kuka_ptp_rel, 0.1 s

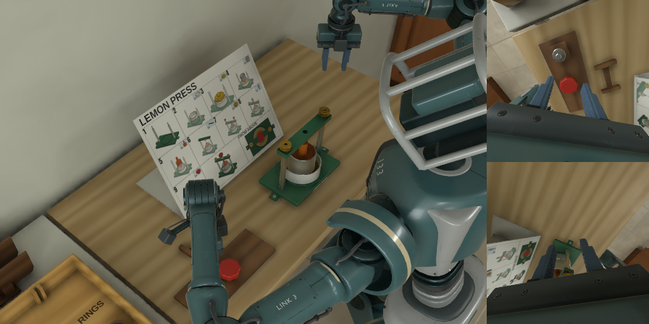R joints 129 52 -119 95 -67 91 87, 464 -296 1095, 0 0 -100, -76 -65 0, 42. L joints 91 81 -84 125 -85 95 -78, 344 339 994, 0 -1 -100, 85 -52 0, 48. Torso joints 394. Base. Camera -165 811 2033, 45 -52 -73, -75 -66 1

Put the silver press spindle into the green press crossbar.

R: PTP_REL {A1 0.03, A2 0.02, A3 0.01, A4 0.05, A5 0.00, A6 0.01, A7 0.03}
L: PTP_REL {A1 -1.09, A2 1.93, A3 -0.58, A4 -0.34, A5 -0.95, A6 -1.44, A7 0.68}
